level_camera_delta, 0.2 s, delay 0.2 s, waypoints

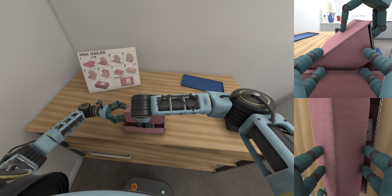R -13 466 294, 3 91 42, -6 42 -90, 59, tips 19 -37 131, 19 38 132, -19 37 131, -19 -38 131. L -136 496 337, 100 -1 -5, -5 0 -100, 60, tips 19 38 131, 19 -38 131, -19 -38 131, -19 38 131. Base. Head 8 48. Camera 1396, 0 74 67, 100 0 0

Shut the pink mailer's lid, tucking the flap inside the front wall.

R500516496492500501485t500506499i500490499m500490500r500510499 L500502500500499501501t500500500i500500500m500501499r500501501 B500500499
